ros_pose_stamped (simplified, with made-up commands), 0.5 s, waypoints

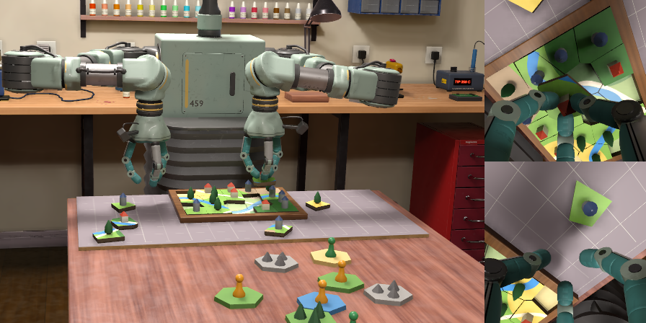R 364 -192 825, 0 0 -100, -97 -25 0, 36, tips 0 -26 146, 22 13 146, -23 13 146. L 394 70 839, 0 1 -100, 100 2 0, 13, tips 0 14 145, 14 -8 146, -12 -6 146. Base. Camera 2166 -373 1299, -95 21 -23, 21 98 3
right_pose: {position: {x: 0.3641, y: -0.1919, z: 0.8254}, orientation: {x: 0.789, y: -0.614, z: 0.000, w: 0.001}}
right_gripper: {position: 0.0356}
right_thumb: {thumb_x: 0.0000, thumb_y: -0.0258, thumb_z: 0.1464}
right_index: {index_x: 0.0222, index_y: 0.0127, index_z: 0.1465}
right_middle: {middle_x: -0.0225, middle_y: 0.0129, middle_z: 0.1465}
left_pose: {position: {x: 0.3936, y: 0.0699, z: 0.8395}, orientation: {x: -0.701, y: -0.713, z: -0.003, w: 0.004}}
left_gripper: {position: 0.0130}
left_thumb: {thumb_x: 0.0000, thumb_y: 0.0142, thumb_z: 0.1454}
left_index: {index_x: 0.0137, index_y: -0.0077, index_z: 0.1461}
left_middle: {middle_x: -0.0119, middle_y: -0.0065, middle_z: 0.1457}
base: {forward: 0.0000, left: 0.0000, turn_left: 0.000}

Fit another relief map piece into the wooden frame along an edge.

right_pose: {position: {x: 0.3835, y: -0.2545, z: 0.8172}, orientation: {x: 0.927, y: -0.374, z: -0.003, w: -0.001}}
right_gripper: {position: 0.0351}
right_thumb: {thumb_x: 0.0000, thumb_y: -0.0259, thumb_z: 0.1464}
right_index: {index_x: 0.0224, index_y: 0.0126, index_z: 0.1463}
right_middle: {middle_x: -0.0226, middle_y: 0.0125, middle_z: 0.1465}
left_pose: {position: {x: 0.4153, y: -0.0007, z: 0.8078}, orientation: {x: -0.706, y: -0.708, z: -0.003, w: 0.002}}
left_gripper: {position: 0.0000}
left_thumb: {thumb_x: 0.0000, thumb_y: 0.0054, thumb_z: 0.1408}
left_index: {index_x: 0.0005, index_y: -0.0004, index_z: 0.1389}
left_middle: {middle_x: -0.0006, middle_y: 0.0000, middle_z: 0.1391}
base: {forward: -0.0001, left: 0.0001, turn_left: 0.000}
